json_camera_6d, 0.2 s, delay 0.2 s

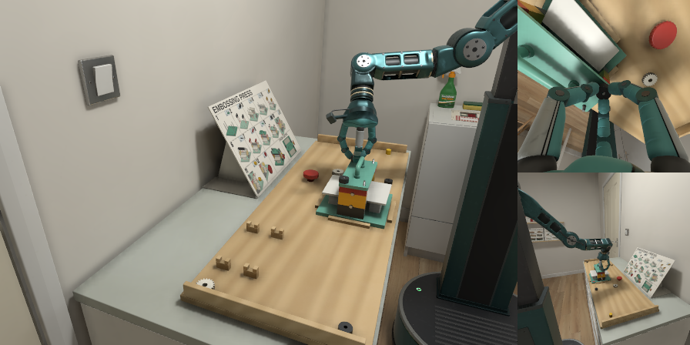R 275 -48 1043, 1 91 42, 17 -41 89, 16, tips 0 -17 152, 14 8 151, -14 8 151. Base. Camera 528, -1 -91 -42
{"arm": {"position": [0.275, -0.048, 1.043], "rotation": [-0.985, -0.065, 0.160, 0.173, -0.414, 0.894], "gripper": 0.016, "thumb": [0.000, -0.017, 0.152], "index": [0.014, 0.008, 0.151], "middle": [-0.014, 0.008, 0.151]}, "base": [0.000, 0.000, 0.000]}

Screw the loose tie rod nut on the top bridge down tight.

{"arm": {"position": [0.275, -0.049, 1.042], "rotation": [-0.698, -0.291, 0.654, 0.716, -0.299, 0.631], "gripper": 0.012, "thumb": [0.000, 0.009, 0.136], "index": [-0.015, -0.009, 0.129], "middle": [0.015, -0.009, 0.129]}, "base": [0.000, 0.000, 0.000]}
